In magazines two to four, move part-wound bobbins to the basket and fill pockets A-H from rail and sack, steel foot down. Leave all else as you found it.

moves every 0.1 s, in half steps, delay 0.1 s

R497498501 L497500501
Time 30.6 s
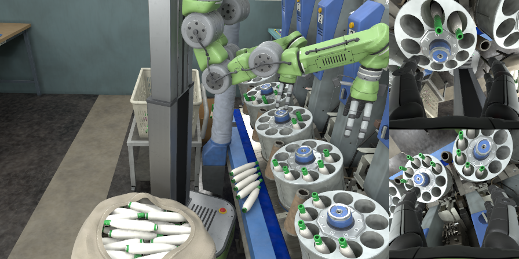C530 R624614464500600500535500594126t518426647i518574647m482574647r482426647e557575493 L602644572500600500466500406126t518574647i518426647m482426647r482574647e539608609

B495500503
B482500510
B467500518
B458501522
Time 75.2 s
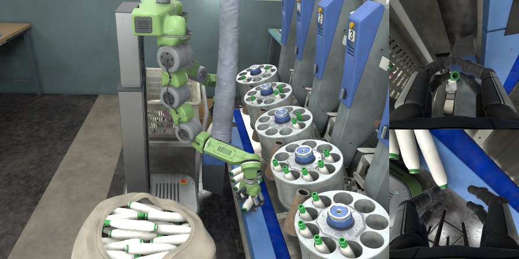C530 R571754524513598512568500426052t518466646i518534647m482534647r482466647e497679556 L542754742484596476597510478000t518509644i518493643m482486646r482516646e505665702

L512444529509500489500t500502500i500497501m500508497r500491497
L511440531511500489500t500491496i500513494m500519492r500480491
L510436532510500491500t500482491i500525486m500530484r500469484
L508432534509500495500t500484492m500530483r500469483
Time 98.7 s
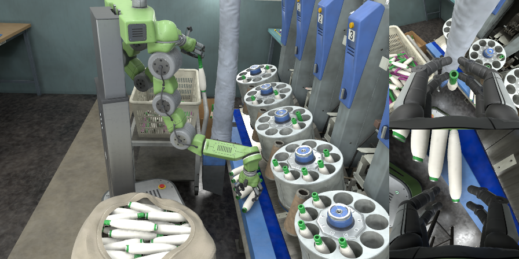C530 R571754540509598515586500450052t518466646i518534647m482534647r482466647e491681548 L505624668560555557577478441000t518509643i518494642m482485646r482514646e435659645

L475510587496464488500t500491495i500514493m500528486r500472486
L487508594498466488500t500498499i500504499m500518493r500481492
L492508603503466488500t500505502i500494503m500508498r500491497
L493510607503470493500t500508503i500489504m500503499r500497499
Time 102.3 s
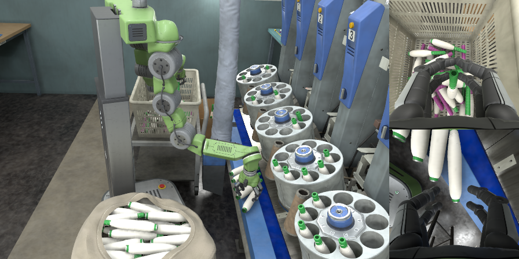C530 R571754540509598515586500450052t518466646i518534647m482534647r482466647e491681548 L474715788497581558600500504000t518507642i518497640m482485646r482514645e450673681

L496580550t500505502i500494503m500509497r500492497
L499576539t500508503i500489504m500503499r500497499
L499570528i500490504
L498550516t500497499i500503499m500514495r500486495
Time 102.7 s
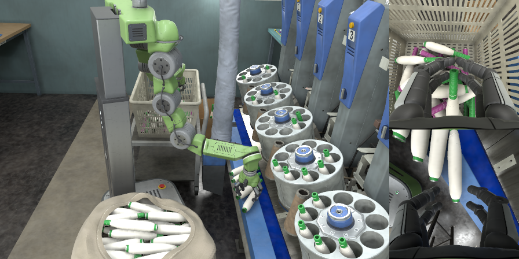C530 R571754540509598515586500450052t518466646i518534647m482534647r482466647e491681548 L474733798497581558600500504007t518513644i518490643m482484646r482515646e452669691

L498522506t500486494i500519491m500525488r500475488
Lt500482491i500526486m500531484r500469484
Lt500487493i500519489
Lt500494497i500509495m500523489r500477489
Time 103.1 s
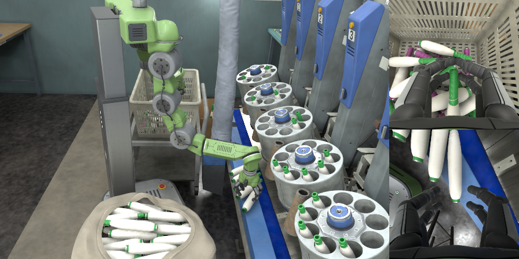C530 R571754540509598515586500450052t518466646i518534647m482534647r482466647e491681548 L474738800498581559600500504000t518507642i518497641m482486646r482514646e452668692

Lt500501501i500499501m500513495r500486495
Lt500508503i500489504m500503499r500496499
Lt500509503i500489504m500502499r500497499
Lt500510503i500487504m500498500r500502500
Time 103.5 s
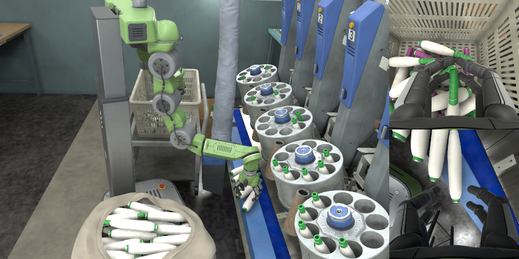C530 R571754540509598515586500450052t518466646i518534647m482534647r482466647e491681548 L474738800498581559600500504008t518514645i518489644m482484646r482515646e452668692

Lt500512502i500486503m500493500r500508500
Lt500511501i500487502m500491501r500510500
Lm500491500r500509500
Lt500503500m500495500
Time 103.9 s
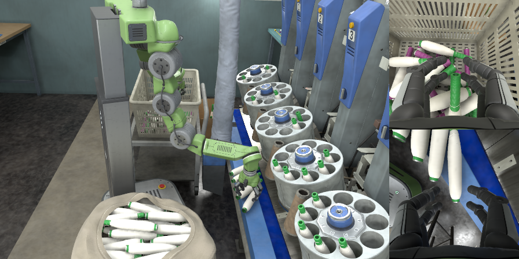C530 R571754540509598515586500450052t518466646i518534647m482534647r482466647e491681548 L474738800498581559600500504035t518526646i518475647m482476647r482524646e452668692

Li500498500m500498500
hold
Lt500499500i500501500
Li500501500
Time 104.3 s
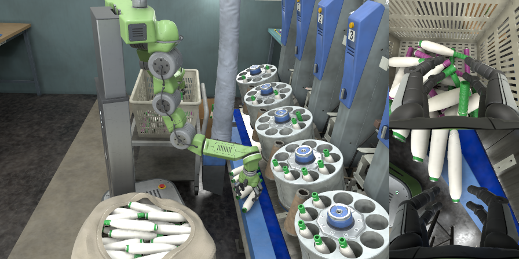C530 R571754540509598515586500450052t518466646i518534647m482534647r482466647e491681548 L474738800498581559600500504038t518527647i518473647m482474646r482526646e452668692

L500482500
L500440500
L502406490504502502500
L506402466510504508500
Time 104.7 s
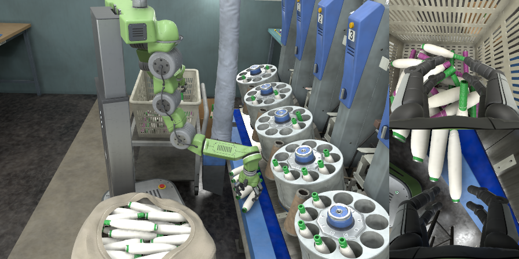C530 R571754540509598515586500450052t518466646i518534647m482534647r482466647e491681548 L474727800498580560600500503036t518526647i518474647m482474646r482526646e451670689

L513410443514506514500
L519420428515506515500
L524430421514506514500
L526438416510506513500
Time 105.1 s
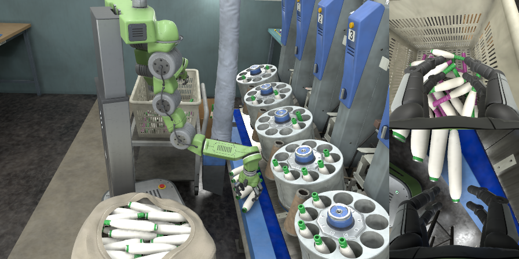C530 R571754540509598515586500450052t518466646i518534647m482534647r482466647e491681548 L478709785493573568599510499036t518526647i518474647m482474646r482526646e450676674

L528444410509506510500
L532452407510506508500
L534456406508506508500
L537462405503508508500
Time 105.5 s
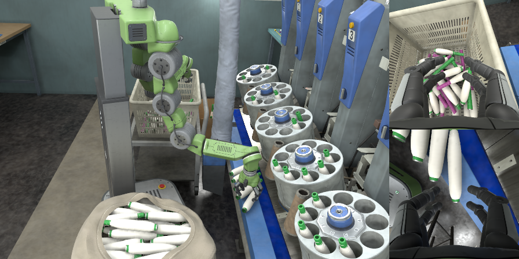C530 R571754540509598515586500450052t518466646i518534647m482534647r482466647e491681548 L485698765492568573598517495036t518526647i518474647m482474646r482526646e447679660

Re500498500 L539466406504508506500e487510458
L539468406502508505500
L540472404501510503500
L540474404501512503500
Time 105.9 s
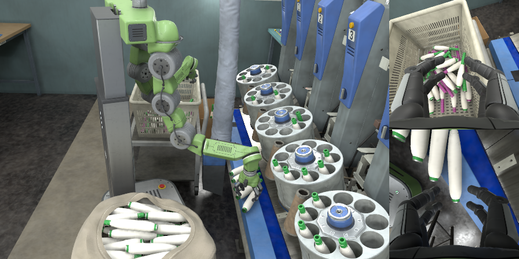C530 R571755540509598515586500450052t518466646i518534647m482534647r482466647e491681548 L494690745495566575597521489036t518526647i518474647m482474646r482526646e443680651

L538476403502514501500
L539476401501514498500
L539476401501516498500
L539476401500518496500
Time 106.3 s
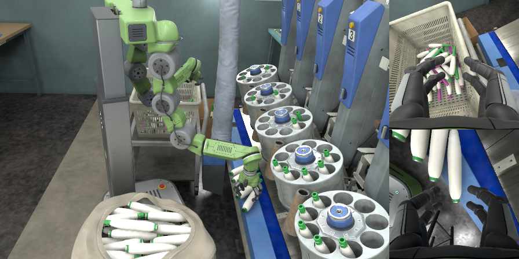C530 R571754540509598515586500450052t518466646i518534647m482534647r482466647e491681548 L502685723504564577595521478036t518526647i518474647m482474646r482526646e438680646

L538478403498520495500
L535478404498522495500
L535476404499524493500
Re500498500 L536476402497526492500e488502502
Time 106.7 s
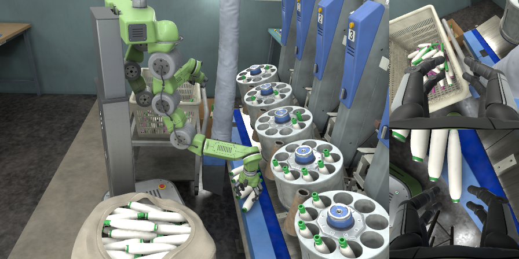C530 R571755540509598515586500450052t518466646i518534647m482534647r482466647e491681548 L511680702519564574592516463036t518526647i518474647m482474646r482526646e433679644

L538476403497528492500e495502502
L542478405495530491500e498498504
L543480405495530491500e506498502
L545480406495528491500e515498500
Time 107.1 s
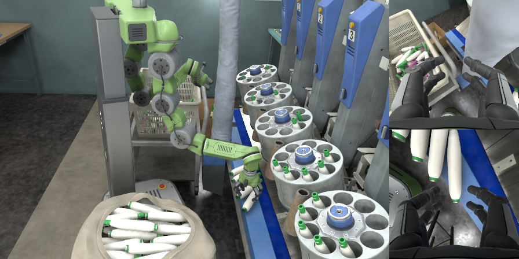C530 R571754540509598515586500450052t518466646i518534647m482534647r482466647e491680548 L520675680538564567582510444036t518526647i518474647m482474646r482526646e433678645

L551480408495528491500e526498495
L554480412495528491500e534500492
L557480413495528491500e540500486
L562478417496526494500
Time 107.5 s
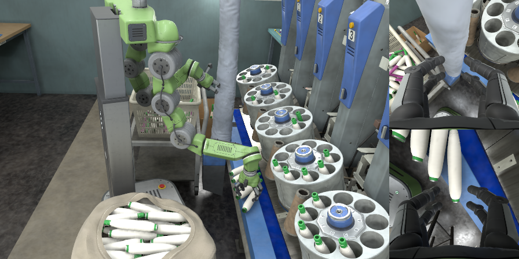C530 R571755540509598515586500450052t518466646i518534647m482534647r482466647e491681548 L532671661554563556570503429036t518526647i518474647m482474646r482526646e440678643

L566478419496524494500
L568478420496522494500
L568476420498522495500
L569474422499520493500
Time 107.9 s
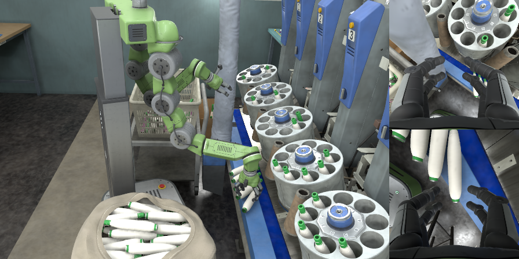C530 R571755540509598515586500450052t518466646i518534647m482534647r482466647e491681548 L548666643564562545558500418036t518526647i518474647m482474646r482526646e453676638

L570472425498520495500
L571470428500520496500
L571470428500518496500
L571468428500518496500
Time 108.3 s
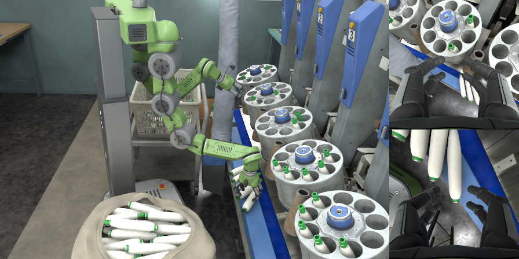C530 R571755540509598515586500450052t518466646i518534647m482534647r482466647e491681548 L564660626571560536546498411036t518526647i518474647m482474646r482526646e466671630

L573466428500518496500
L573466428500516496500
L573466428500516496500
L573466428502518496500
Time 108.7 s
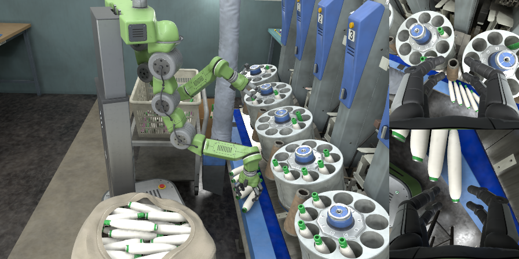C530 R571755540509598515586500450052t518466646i518534647m482534647r482466647e491681548 L580653610576559528536497407036t518526647i518474647m482474646r482526646e479663622

L559474440501516498500
L531484467
hold
hold
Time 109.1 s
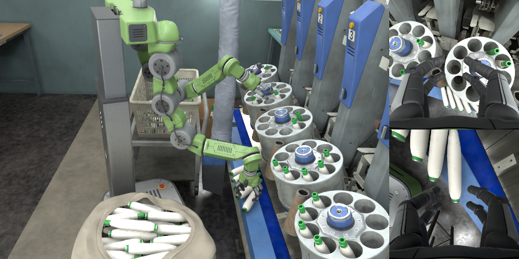C530 R571755539509598515586500450052t518466646i518534647m482534647r482466647e491681548 L588649602578558523530498405036t518526647i518474647m482474646r482526646e484658618

hold
hold
L532488470502508501500
L564478440502514501500
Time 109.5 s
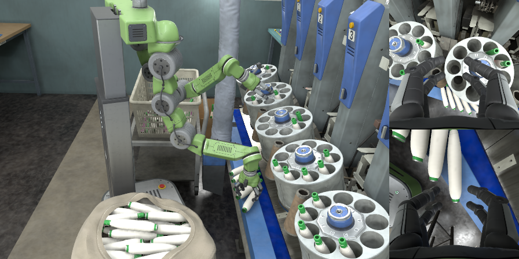C530 R571754540509598515586500450052t518466646i518534647m482534647r482466647e491681548 L591648599579558521527498404036t518526647i518474647m482474646r482526646e486656617

L575474427502518501500
L575478427502518501500
L577484430502520501500
L572494435504522502500
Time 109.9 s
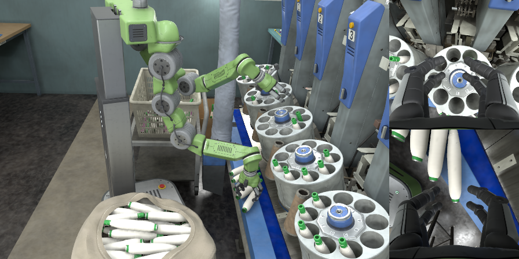C530 R571755539509598515586500450052t518466646i518534647m482534647r482466647e491681548 L609644583580559513515501401036t518526647i518474647m482474646r482526646e498641609

L555512456502516501500
L539530475500512500500
L530540484501510498500
L527536487503508499500
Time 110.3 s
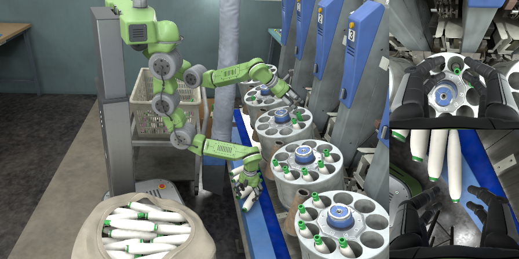C530 R571755540509598515586500450052t518466646i518534647m482534647r482466647e491681548 L619650576580560506506503400036t518526647i518474647m482474646r482526646e503633608

L514522493
L503506497
L498500499498502499500
hold
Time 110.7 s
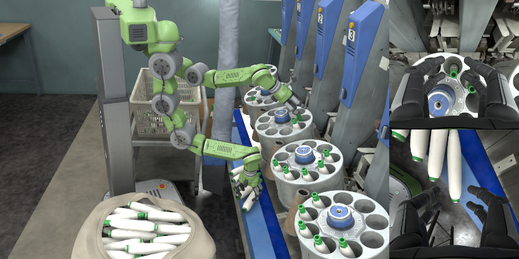C530 R571755539509598515586500450052t518466646i518534647m482534647r482466647e491681548 L621653574580560505504503400036t518526647i518474647m482474646r482526646e504632607

hold
hold
hold
L495496502
L494496504
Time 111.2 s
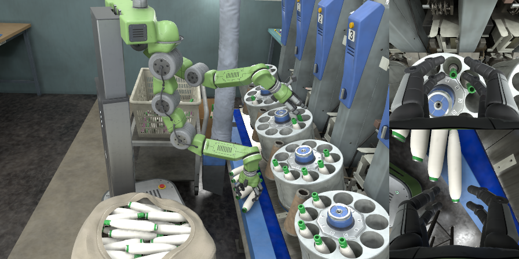C530 R571755540509598515586500450052t518466646i518534647m482534647r482466647e491681548 L621653574580560505503503400036t518526647i518474647m482474646r482526646e504632608

L494496504
hold
hold
L506516502500498500500t500497500i500503500m500503500r500498500
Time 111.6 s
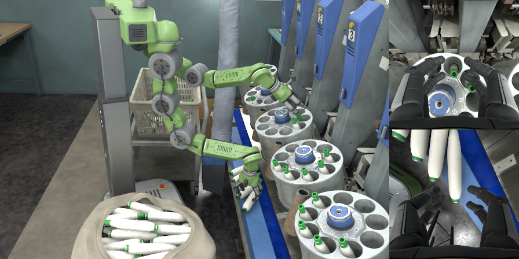C530 R571755540509598515586500450052t518466646i518534647m482534647r482466647e491681548 L621653575580560505503503400036t518526647i518474647m482474646r482526646e504632608

L514532502t500492500i500509500m500508500r500492500
L516532502t500488500i500513500m500512500r500488500
L512524503t500489500m500511500r500488500
L503512503t500495500m500505500r500495500
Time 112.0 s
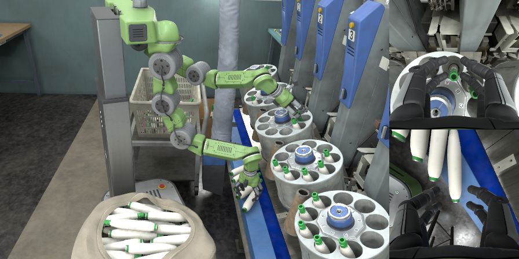C530 R571755540509598515586500450052t518466646i518534647m482534647r482466647e491681548 L625660575580560506504503400014t518515647i518485647m482484647r482517647e506629607

Li500502500m500501500r500499500
Lt500497498i500506497m500507497r500494497
L497500501t500493497i500512495m500513495r500487495
Lt500489495i500517492m500519492r500481492
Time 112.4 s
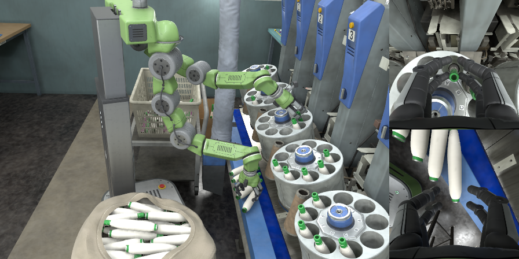C530 R571755540509598515586500450052t518466646i518534647m482534647r482466647e491681548 L625660575580560505504503400003t518511645i518492645m482485646r482515646e506629608

L496492500499500502500t500488494i500517491m500523489r500478489
L487456501500500506500t500494497i500509495m500519492r500482492
L480414502498500510500t500501500i500499500m500508497r500492497
L481394505497500514500t500505502i500494502m500504499r500497499
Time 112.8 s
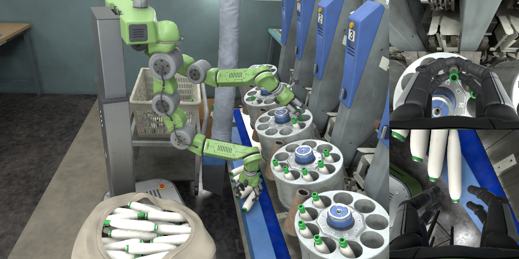C530 R571755540509598515586500450052t518466646i518534647m482534647r482466647e491681548 L623652575577563505504503400000t518508644i518496643m482485646r482515646e507626607

L484390507496502516500
L485394505497502512500t500501500i500499500m500508497r500492497
Re503498499 L479396504499500508500t500492496i500510495m500517492r500483493e511434494
L471398503t500485493i500520490m500526487r500474488e505448493
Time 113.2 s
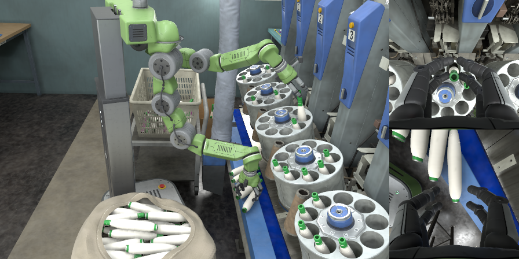C530 R571755540509598515586500450052t518466646i518534647m482534647r482466647e491680548 L620629576571570503503501400000t518510644i518494643m482485646r482515646e510612607

L463398500t500486493i500519490m500528486r500472486e499456491
L459404500t500491496i500513493m500524489r500476489e496462490
L457410504502496496500t500498499i500503499m500514495r500486495
L443434518503486488500t500506502i500493503m500504499r500496499
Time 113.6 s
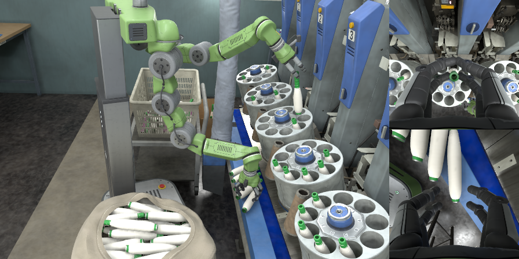C530 R571755540509598515586500450052t518466646i518534647m482534647r482466647e491680548 L612608576572569504504501400000t518508644i518497642m482486646r482515646e508605605

L425462534506478481500i500493503m500504499
L413486548507474479500
L408500555506474481500t500495498i500506497m500514495r500487495
L407512559504476484500t500487494i500518491m500524489r500477489
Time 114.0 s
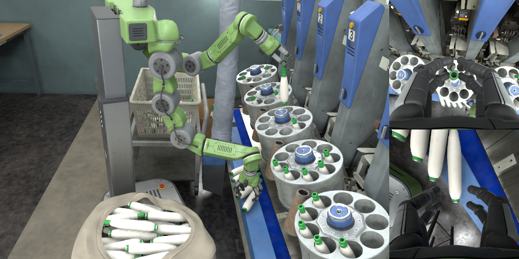C530 R571755539509598515586500450052t518466646i518534647m482534647r482466647e491680548 L594603585580558518521502402005t518512645i518491644m482485646r482516646e499622603

L408518561505478489500t500482491i500524486m500531483r500469484
L408520560504478491500t500487493i500518489m500529484r500471484
L410520560503478493500t500494497i500509495m500521490r500479491
L410522560500480494500t500501500i500499500m500511496r500489496
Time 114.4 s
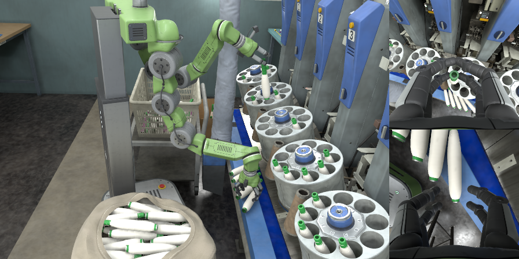C530 R571755540509598515586500450052t518466646i518534647m482534647r482466647e491680548 L575607599581550531535501406000t518508643i518497642m482486646r482515646e487637606

L409524562500480496500t500506502i500492503m500503499r500496499
L411524565502480496500t500506502i500492503r500496499
L412526566500482496500t500501501i500498501m500509497r500491497
L414528566499482497500t500491496i500513494m500521491r500480491
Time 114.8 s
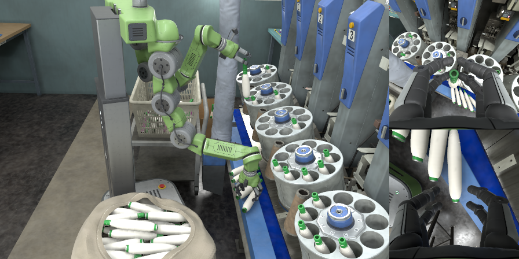C530 R571755540509598515586500450052t518466646i518534647m482534647r482466647e491680548 L556612613579547540546498411007t518513645i518490644m482485647r482516646e475648613

L416528567498480499500t500482491i500525486m500531484r500469484e453536530
L418530568496480498500t500484491m500531483r500469483e454534533
L420530569496480498500t500490495i500514492m500526486r500473487e451532540
L423530572496480500500t500497499i500504498m500517493r500483493e448528543
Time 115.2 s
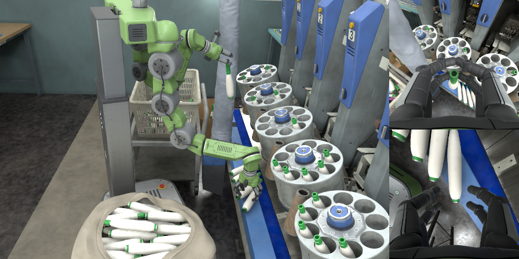C530 R571755540509598515586500450052t518466646i518534647m482534647r482466647e491680548 L538618627574547548557494418000t518508643i518497641m482486646r482515646e464657621

L424532575496480500500t500504501i500495502m500507497r500493497e448526548
L425530577496478498500t500507502i500491504m500504499r500496499e447526550
Re500500500 L426528580496478498500t500506502i500492503e448524548
L430526581496476500500t500499500i500499500m500509497r500491497
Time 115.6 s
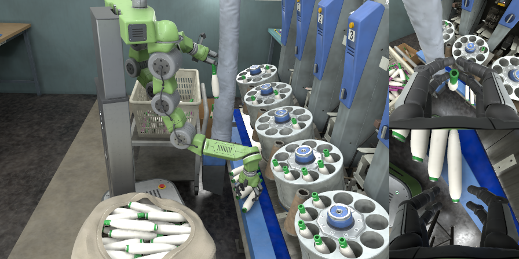C530 R571754540509598515586500450052t518466646i518534647m482534647r482466647e491680548 L522625644567548556567490427007t518514645i518490645m482485647r482516647e452663631

L433526585494474500500t500489495i500515492m500521490r500479490
L436524588494472498500t500480491i500526485m500532483r500468483
L441524590494470498500t500484492i500522487m500531483r500469483
L447524593494466498500t500490495i500515492m500527486r500473486
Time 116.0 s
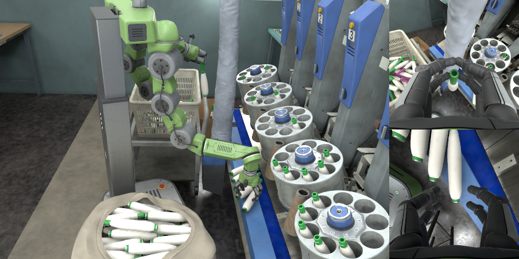C530 R571755540509598515586500450052t518466646i518534647m482534647r482466647e491680548 L509630663557551565580485442000t518507643i518497641m482486646r482515646e442666641

L450524594494464498500t500497499i500505498m500518493r500482493
L457526595493462497500t500504501i500496502m500508497r500492497
L464528593493460497500t500507503i500491504m500504499r500496499e486510507
Re500498500 L466528594494460498500t500506502i500492503e491510505
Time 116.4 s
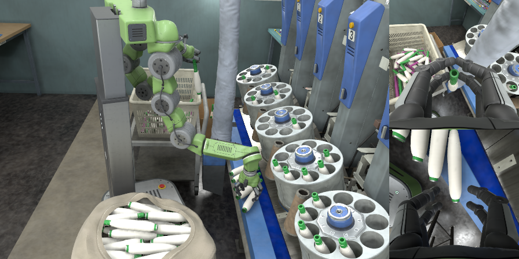C530 R571754540509598515586500450052t518466646i518534647m482534647r482466647e491680548 L500636683539554575592480466001t518511644i518494643m482485646r482516646e438669644

L465530596494462498500t500501500i500499500m500509496r500491496e497510503
L465534596494462498500t500489495i500515492m500521490r500479490
L461538594494464500500t500481490i500526485m500531483r500468483
L456542590493466501500t500484492i500522487
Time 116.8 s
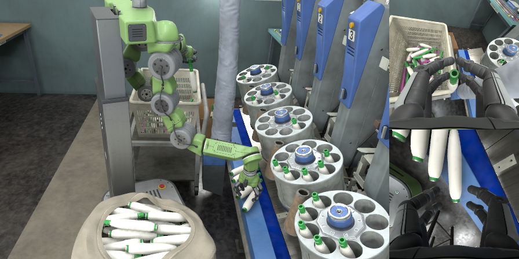C530 R571755540509598515586500450052t518466646i518534647m482534647r482466647e491680548 L492644704518558580597478494000t518508642i518497641m482486646r482515646e439672645

L452548586493466501500t500490495i500514492m500527486r500473486
L446556579492468503500t500497499i500505499m500518493r500482493
L441562571489470506500t500504502i500495503m500508498r500492498
L441568560484472507500t500507502i500491504m500504499r500497499
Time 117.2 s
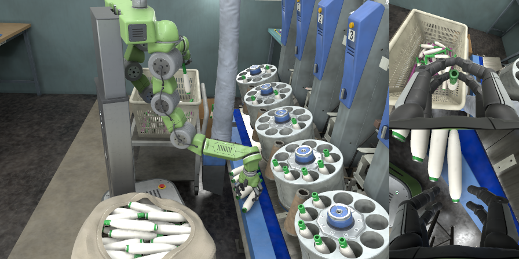C530 R571754540509598515586500450052t518466646i518534647m482534647r482466647e491680548 L481656721498564577597481518000t518509643i518496642m482485646r482515646e440675647

L443568548485476505500
L463544528492486503500t500499500i500499500m500510497r500491497
L484516508t500488495i500515492m500521490r500478490
L496502500499498502500t500480491i500526485m500531483r500468483
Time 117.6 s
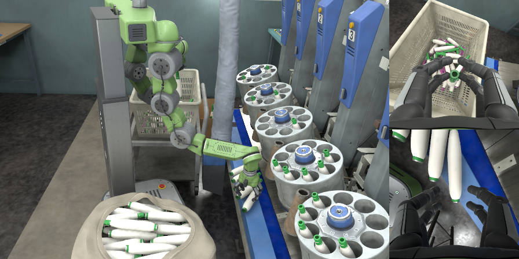C530 R571754540509598515586500450052t518466646i518534647m482534647r482466647e491680548 L473666728488569572594485530001t518510644i518493643m482486646r482515646e439677647

Li500522487m500531483
Lt500493497i500511495m500523489r500477489
Lt500501500i500501500m500513495r500487495
Lt500507503i500492504m500503499r500496499
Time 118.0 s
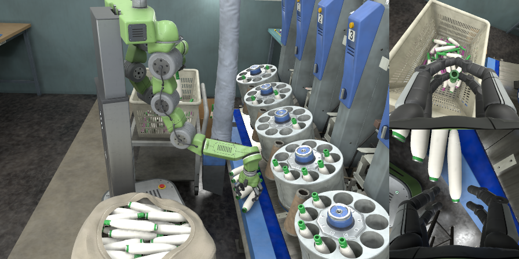C530 R571754540509598515586500450052t518466646i518534647m482534647r482466647e491680548 L473666728487569571594486530000t518508643i518496642m482486646r482515646e440677648

L498500499t500507502m500504499r500496499
hold
Lt500494498i500508497m500516494r500485494
L498500499t500484493i500521489m500527487r500474487
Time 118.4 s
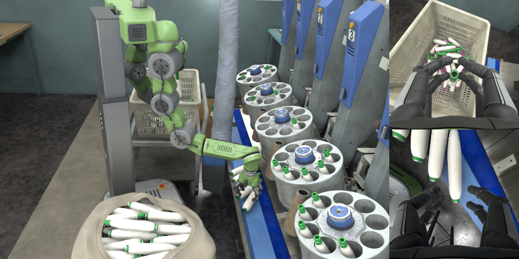C530 R571754540509598515586500450052t518466646i518534647m482534647r482466647e491680548 L473666728487569571594486530007t518513645i518491645m482485646r482516647e440677648

Lt500481491i500525485m500531483r500469483
Lt500487493i500518489
L496502500t500494497i500508495m500521490r500479490
L476532512494492500500t500501501i500499501m500511496r500488496
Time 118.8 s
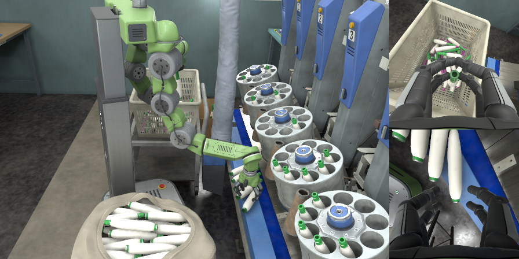C530 R571754540509598515586500450052t518466646i518534647m482534647r482466647e491680548 L473666728487569571594486530000t518508643i518497642m482486646r482515646e439677647

L453566524484482502500t500507502i500491504m500503499r500496499
L445584529479476504500
L446590525478476506500t500502500i500497501m500507497r500492497
L456594518481480505500t500491496i500512494m500519492r500481492
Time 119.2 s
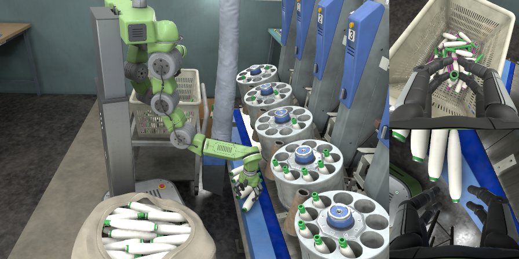C530 R571754540509598515586500450052t518466646i518534647m482534647r482466647e491680548 L462684733475578558588494547008t518514645i518490645m482485646r482516647e438679647

L465592518485484505500t500482492i500524487m500529485r500471485
L459570542t500483492i500523486m500531483r500469483
L449542570498498499500t500489494i500516490m500528485r500472485
L447536582t500496499i500506497m500519492r500481492
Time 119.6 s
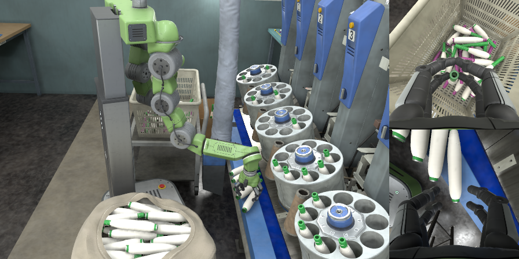C530 R571754540509598515586500450052t518466646i518534647m482534647r482466647e491680548 L453700743469581549585500553000t518507643i518497642m482486646r482514646e439681650

L447544582t500503502i500497502m500509497r500491497
L448554578t500507503i500491504m500504499r500497499
L452562573i500492503
L458572565t500502500i500498500m500508497r500492497
